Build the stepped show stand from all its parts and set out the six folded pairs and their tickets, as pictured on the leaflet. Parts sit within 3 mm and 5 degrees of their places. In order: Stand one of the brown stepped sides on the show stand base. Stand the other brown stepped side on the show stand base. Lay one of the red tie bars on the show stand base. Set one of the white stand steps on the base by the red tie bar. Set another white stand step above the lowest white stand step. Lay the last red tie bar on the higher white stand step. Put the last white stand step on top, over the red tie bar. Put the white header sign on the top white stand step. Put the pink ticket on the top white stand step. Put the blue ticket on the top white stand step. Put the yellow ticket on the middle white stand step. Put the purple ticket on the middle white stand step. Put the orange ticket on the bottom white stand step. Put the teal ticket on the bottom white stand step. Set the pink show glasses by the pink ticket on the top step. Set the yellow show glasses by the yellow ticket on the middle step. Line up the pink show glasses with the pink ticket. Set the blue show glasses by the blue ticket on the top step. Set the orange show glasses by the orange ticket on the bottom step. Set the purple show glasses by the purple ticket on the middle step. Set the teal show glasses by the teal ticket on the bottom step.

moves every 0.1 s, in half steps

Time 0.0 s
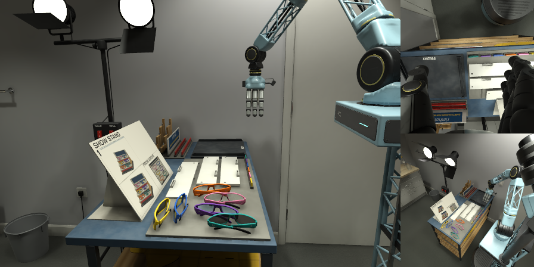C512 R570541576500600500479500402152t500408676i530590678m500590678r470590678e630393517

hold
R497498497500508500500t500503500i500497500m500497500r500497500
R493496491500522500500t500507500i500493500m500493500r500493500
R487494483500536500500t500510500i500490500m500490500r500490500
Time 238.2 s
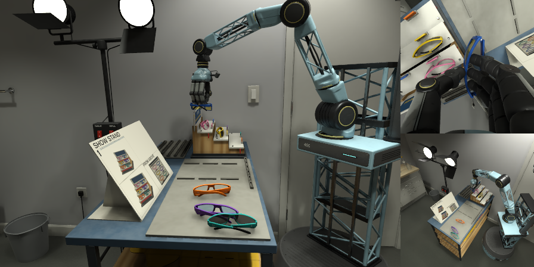C512 R502528591496600495435493425002t500484676i530512678m500509677r470511678e602433536

R520474614503548499500
R521474618503548499500
R523474617500550500500
R521476616500550500500
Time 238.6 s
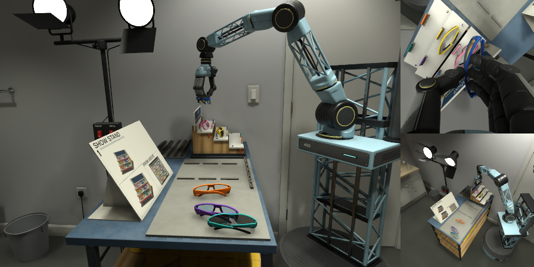C512 R507522617495600497411494454002t500484676i530512678m500509677r470511678e596436543

R522482619503550499500e457524535
R523494617503550499500e454530539
R520518609502548501500e454534543
R519540601502542501500e454536543
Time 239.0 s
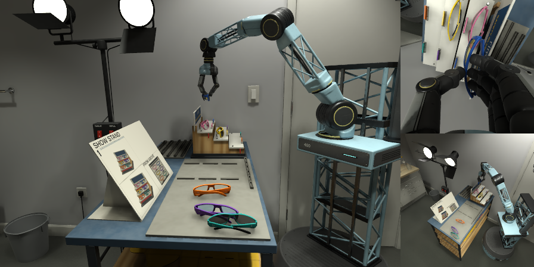C512 R512521642495600499401495490002t500484676i530512678m500509677r470511678e586443552

R515562576502532501500e460532534
R511578551502522501500e466530524
R506588530502512501500e469526514
R503588516502506501500e474522507
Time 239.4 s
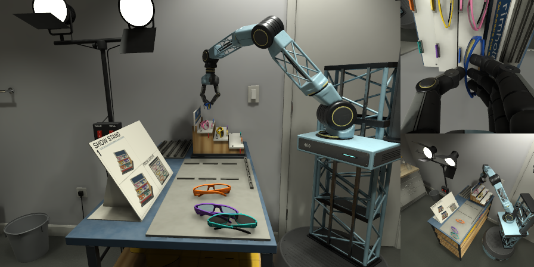C512 R514537655495600500401495509002t500484676i530512678m500509677r470511678e578450558

R502576505
R503554499
R499528497
R499508497500500500500
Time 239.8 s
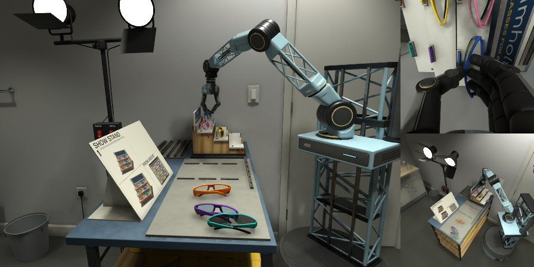C512 R514550656495600501401495510002t500484676i530512678m500509677r470511678e575453559

hold
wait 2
R500500500
hold
R501500498
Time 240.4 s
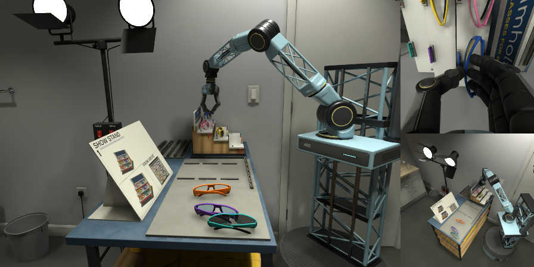C512 R514550656495600500401495510002t500484676i530512678m500509677r470511678e575453559

R501500498
hold
hold
R498514499
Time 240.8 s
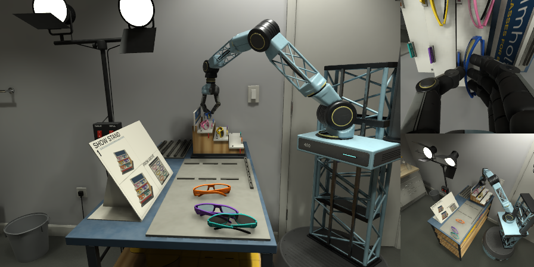C512 R514550656495600501401495510002t500484676i530512678m500509677r470511678e575453559

R496528499
R494532500
R496528499
R499526497
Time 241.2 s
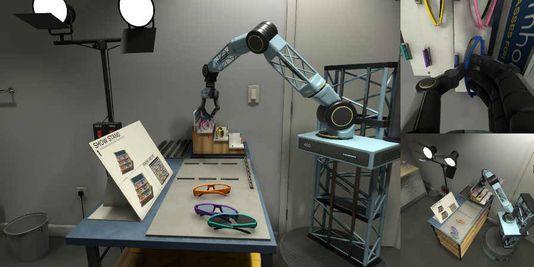C512 R513557656495600500401495510002t500484676i530512678m500509677r470511678e573454559

R501522498
R500512500
hold
hold
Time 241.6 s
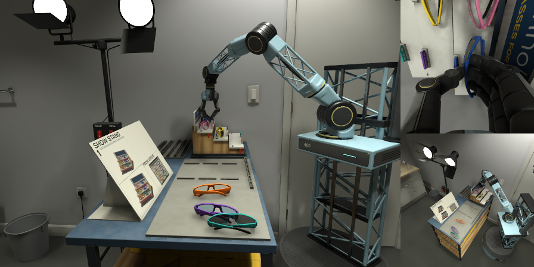C512 R513559656495600500401495510002t500484676i530512678m500509677r470511678e572455560

Rt500505498i500497500m500498499
Rt500502500i500499500m500499500r500499500
Rt500499500i500500499m500501500r500501500
Ri500501500
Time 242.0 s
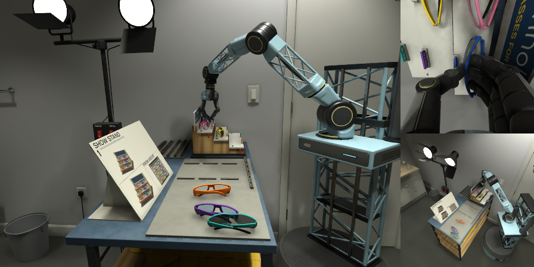C512 R513559656495600500401495510003t500483676i530513678m500510678r470512678e572455560

Rt500499500i500501500m500501500r500501500
Rt500499500i500501500m500502500r500501500
Rt500498500i500502500m500502500r500502500
Rt500497500
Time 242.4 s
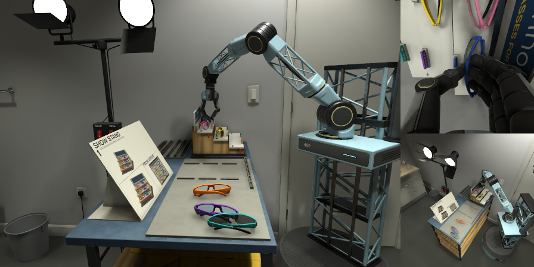C512 R513559656495600501401495510006t500483676i530515678m500512678r470514678e572455560

hold
Rt500497500
R500496500
R503478499
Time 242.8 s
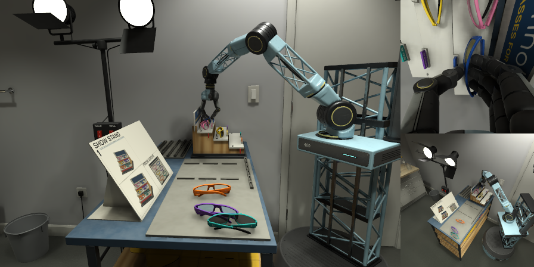C512 R513558656495600500401495510009t500480676i530515678m500512678r470515678e572455560

R503456499t500499500m500501500r500501500e510488491
R503440492t500501500i500501500m500503500e516484487
R501436481500498500500m500504500r500501500e523478483
R501438451500490500500r500501500e535466468
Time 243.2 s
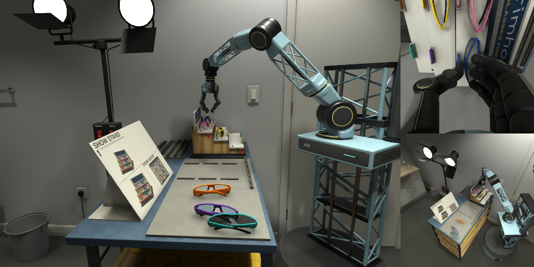C512 R514546653494600501401494509011t500481676i530516678m500515678r470516678e576451557

R498448418500480500500e544456450
R495476392500472500500e547456441
R493502378500466500500e549462441
R494518376498464499500e547468447
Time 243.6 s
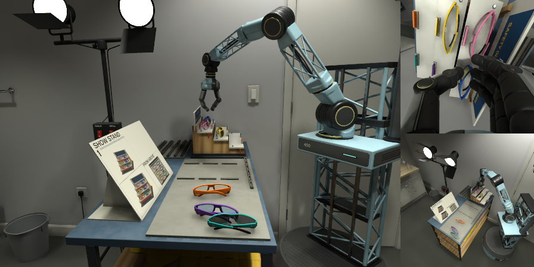C512 R512542628494600500401494486012t500481676i530516678m500516678r470516678e587442545

R494524376498464499500
R493528378498464499500
R495528379500464500500
R493528378500464500500
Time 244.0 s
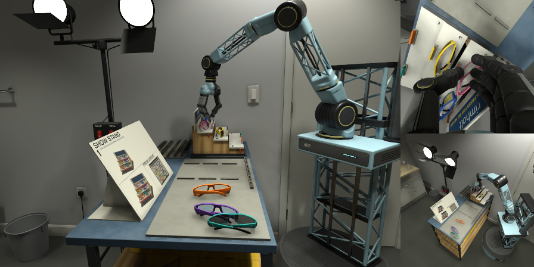C512 R511548602494600498409494460012t500481676i530516678m500516678r470516678e597436536

R493530378498466499500e529486466
R493530378498466499500e525490467
R495530379498464499500e526490471
R495528379499464502500e522492474
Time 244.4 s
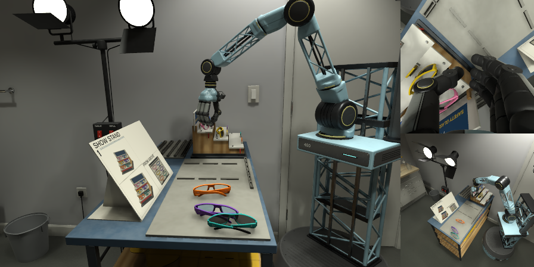C512 R510555575495600496423494437012t500481676i530516678m500516678r470516678e603433529

R493530378497464501500e518496475
R493530378498464499500e512500474
R493530378500464500500e508500473
R495528379497464501500e504502472
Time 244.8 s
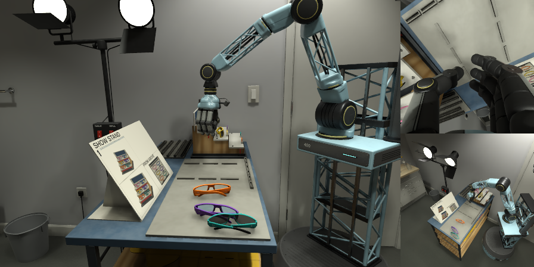C512 R509562548496600495443493418012t500481676i530516678m500516678r470516678e606433523

R495530379497466501500
R495530381498466499500
R493530378498464499500
R493530378497464501500
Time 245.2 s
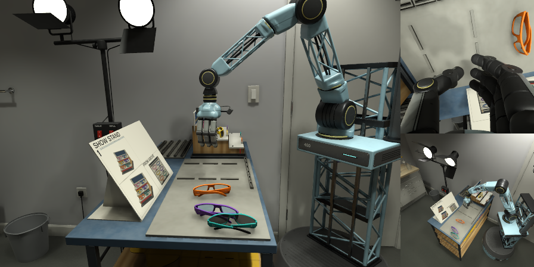C512 R508568521498600493467493406012t500481676i530516678m500516678r470516678e605435516

R495530379499464502500
R495532381499466502500
R494534383497468501500e480524456
R495538396498470499500e477526458
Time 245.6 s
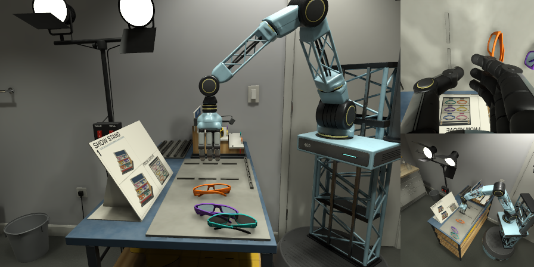C512 R506576495499600493493493401012t500481676i530516678m500516678r470516678e602439507

R495538409498474499500e477526464
R496540428497480501500e479524471
R496540441497484501500
R499540457497490501500
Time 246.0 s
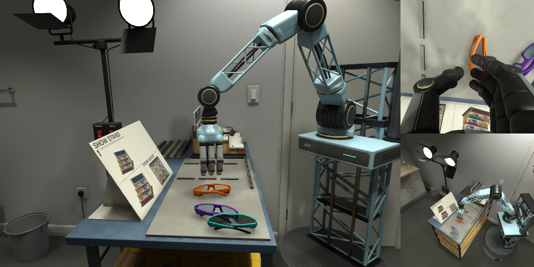C512 R506585479501600492507492401012t500481676i530516678m500516678r470516678e597445499

R498538470499494502500
R499524485
hold
R499498502498500499500
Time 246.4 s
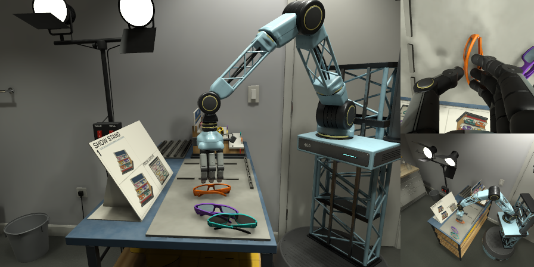C512 R506589476500600492509492401012t500481676i530516678m500516678r470516678e594447497

hold
hold
R500514500
R502530501
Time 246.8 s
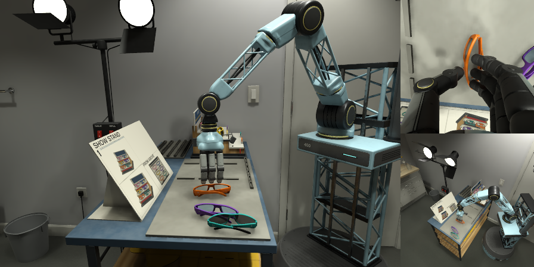C512 R506591476500600492509492401012t500481676i530516678m500516678r470516678e593448497

R500536500498498499500
R501530498
R500518500
hold
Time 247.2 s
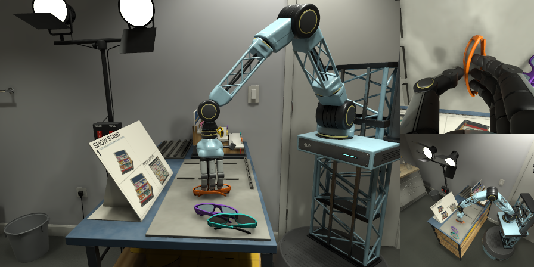C512 R506596476501600491510491401012t500481676i530516678m500516678r470516678e590450496

hold
Rt500501500i500497500m500499500r500498500
Rt500505500i500494500m500496500r500495500
Rr500495500
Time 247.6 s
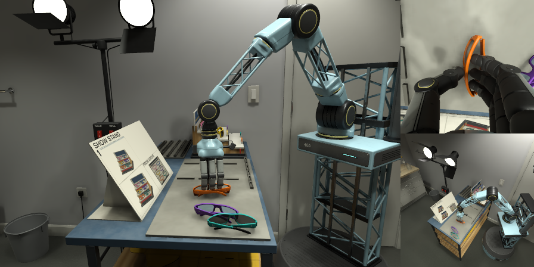C512 R506596476501600491510491401008t500483676i530513679m500514678r470514678e590450497

Rt500502500i500494499m500496500r500495500
Rt500499499i500499499m500496500r500500499
Rt500499499m500496500
Rm500496500
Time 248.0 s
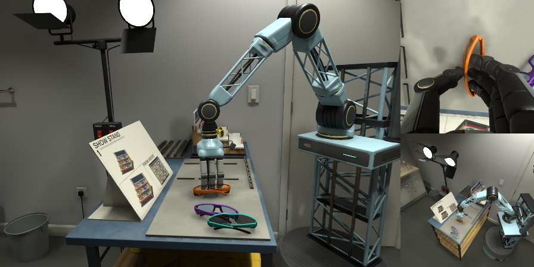C512 R506596476501600491510491401005t500481676i530512678m500510678r470514678e590450497

Rt500502500i500498500m500501500r500498500
Rt500505498i500497499m500500499r500497499
Rt500508498i500495499m500498499r500495499
R500496500t500508497i500495498
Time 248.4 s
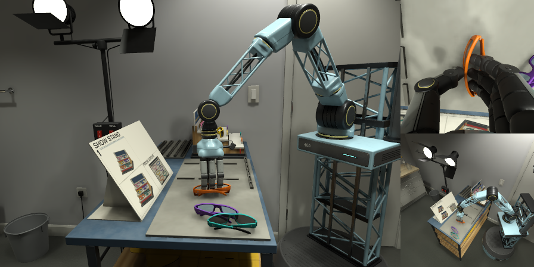C512 R506596476501600491510491401003t500483676i530511678m500509677r470513678e590450497

R500482500m500498499
R500466500m500498499r500495498
R502458501e521484501
R500464500
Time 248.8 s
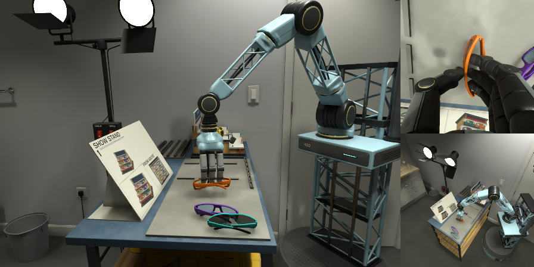C512 R506589476501600491510491401003t500483676i530511678m500509677r470512678e593448497

R501478498
hold
hold
hold
R506482517500504500500
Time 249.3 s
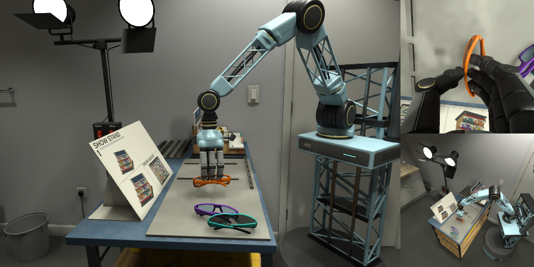C512 R506587476501600491510491401003t500483676i530511678m500509677r470512678e595447498

R514466537500512500500
R524458568500524500500
R532464593503534499500
R537468607503540499500
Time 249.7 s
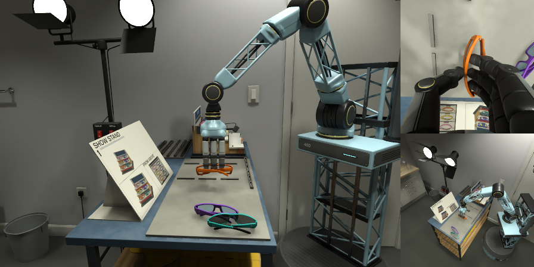C512 R510580490499600491493491401003t500483676i530511678m500509677r470512678e602440505

R540474611500544500500
R540478613500544500500e542470537
R541480615503544499500
R540482613503544497500
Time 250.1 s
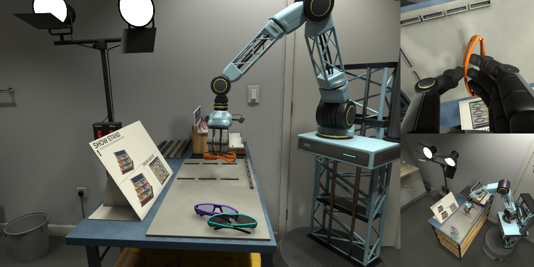C512 R519575515496600492461491408003t500483676i530511678m500509677r470512678e611432514

R539484614503546499500
R539484614503546499500
R541482615503544499500
R541482615503544499500
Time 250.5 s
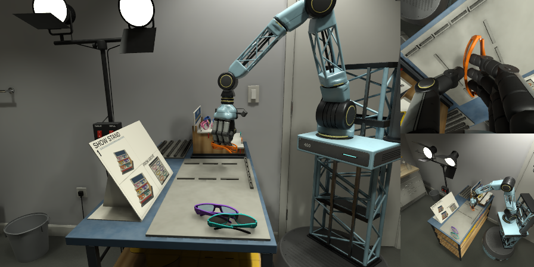C512 R528571540494600494432492427003t500483676i530511678m500509677r470512678e618428523

R539484614503544497500
R539484614503544497500e516492521
R539484614503546499500e512494519
R540482613503546499500
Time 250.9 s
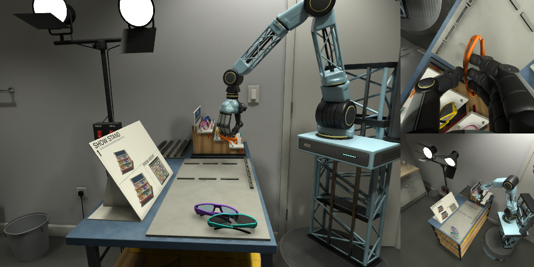C512 R537568566494600497411493454003t500483676i530511678m500509677r470512678e622426529

R539484614501544498500
R538488616501544498500
R537492614503544497500
R535498602503540497500
